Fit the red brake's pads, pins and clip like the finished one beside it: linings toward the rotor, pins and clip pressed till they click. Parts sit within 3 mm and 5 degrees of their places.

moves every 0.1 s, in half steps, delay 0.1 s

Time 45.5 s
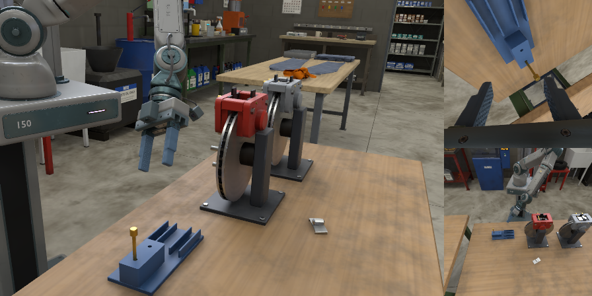C518 R469569428497573431579460454060e453463528

R491532414464450546500e547710556
R495528421464452543500
R497524429468456536500e505702525
R497518449476468527500e492654507
R498510467485480518500e489600501
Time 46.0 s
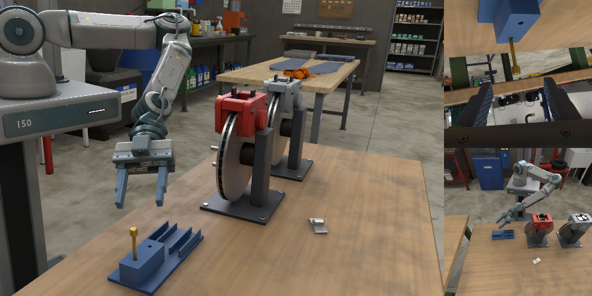C518 R466577406507548412600492504060e463515540

R501506486
hold
R500500500
hold
R501502497500500500468
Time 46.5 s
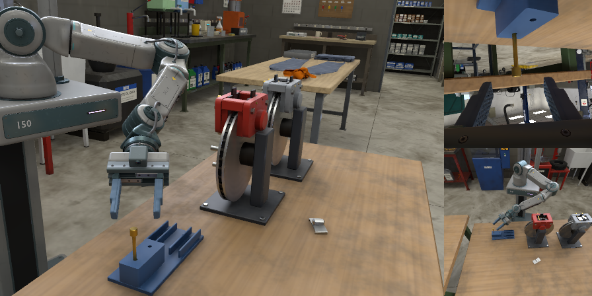C518 R466578402512543410599500513060e462527539

R501506486497500499500
R502512474
R500516468498498497500
R501514469498498497500
R501508481
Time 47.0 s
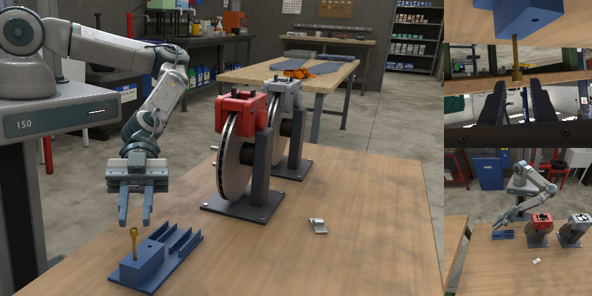C518 R466580398512541410599499513028e462532536

R501504490
R501502497
hold
R500500500500500500472
R500500500
